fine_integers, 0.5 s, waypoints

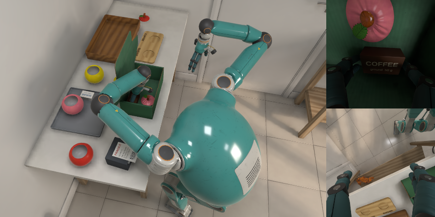R 309 -379 957, 1 0 -100, 0 100 0, 126, tips 0 -75 146, 12 74 147, -12 74 147. L 502 -35 816, 27 12 -96, -43 90 0, 97, tips 0 58 146, 12 -55 147, -12 -56 147. Base. Camera -128 566 1968, 32 -46 -82, -79 -61 3
30935,-37868,95690,-9,31361,-41,12610,0,-7490,14558,1151,7364,14673,-1152,7364,14673,50237,-3461,81559,-6265,27765,888,9664,0,5847,14577,1151,-5489,14726,-1151,-5566,14727,0,0,0

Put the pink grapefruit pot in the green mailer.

30981,-37807,95691,-11,31399,-2,12610,0,-7487,14559,1152,7364,14674,-1151,7364,14674,50279,-3440,86108,-6265,27765,887,12610,0,7428,14581,1152,-7293,14660,-1151,-7321,14653,-13,26,6
